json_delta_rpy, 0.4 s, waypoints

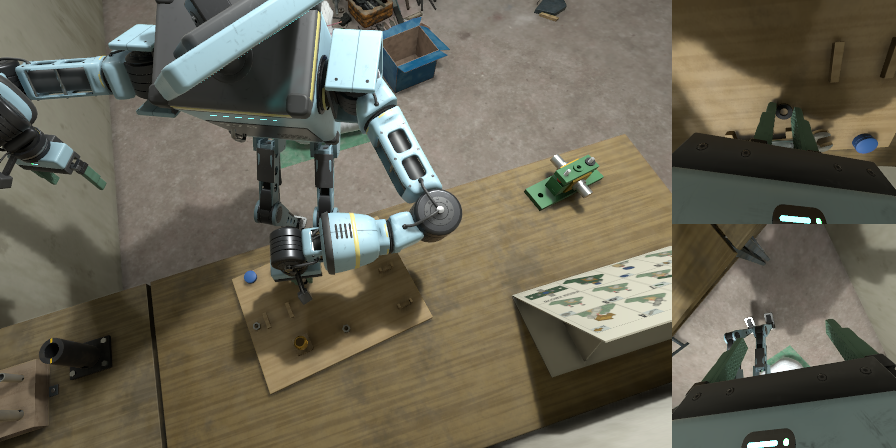R 353 -356 247, 0 0 -100, 0 -100 0, 110. L 448 158 26, 1 1 -100, 26 -96 0, 23. Base. Camera 705 358 973, -40 -14 -91, -16 98 -8

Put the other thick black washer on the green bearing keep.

{"left": {"position": {"x": -2.7, "y": 7.5, "z": 62.8}, "rotation": {"roll": -0.1, "pitch": -0.1, "yaw": 1.0}, "grip": 0.15}, "base": {"forward": 0.0, "left": 0.2, "turn_left": 0.0}}
